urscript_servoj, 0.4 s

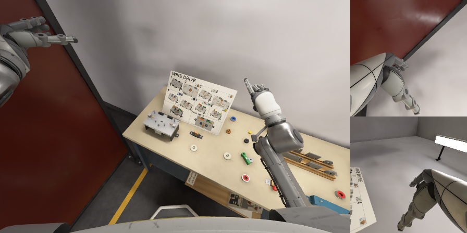R joints -11 30 -3 122 -30 -5 29, 569 -352 374, 94 -13 -33, 35 47 81, 71, tips 9 -10 133, 17 108 136, 7 47 80, -11 44 71. L joints 24 72 12 144 -147 76 -41, 552 290 635, 83 -56 -10, -56 -82 -7, 104, tips 9 10 133, 25 -112 135, 6 -113 135, -11 -113 131. Torso joints 889. Base. Camera 129 -4 781, 62 -3 -78, -5 -100 0
servoj([-0.1891, 0.5168, -0.0585, 2.1256, -0.5204, -0.0909, 0.5065]) # right
rq_move(80) # right
set_thumb([0.009, -0.010, 0.133]) # right
set_index([0.017, 0.108, 0.136]) # right
set_middle([0.007, 0.047, 0.080]) # right
set_ring([-0.011, 0.044, 0.071]) # right
servoj([0.4241, 1.2653, 0.2031, 2.5096, -2.5711, 1.3320, -0.7126]) # left
rq_move(0) # left
set_thumb([0.009, 0.010, 0.133]) # left
set_index([0.025, -0.112, 0.135]) # left
set_middle([0.006, -0.113, 0.135]) # left
set_ring([-0.011, -0.113, 0.131]) # left
set_torso([0.889])
set_base([0.000, 0.000, 0.0000])

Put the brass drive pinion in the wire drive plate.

servoj([-0.2479, 0.3370, -0.0933, 2.1206, -0.5382, -0.4414, 1.1916]) # right
set_index([0.017, 0.112, 0.134]) # right
set_middle([0.007, 0.047, 0.081]) # right
set_ring([-0.011, 0.043, 0.071]) # right
servoj([0.4210, 1.2646, 0.2035, 2.5096, -2.5729, 1.3297, -0.7125]) # left
set_base([0.000, 0.000, 0.0003])
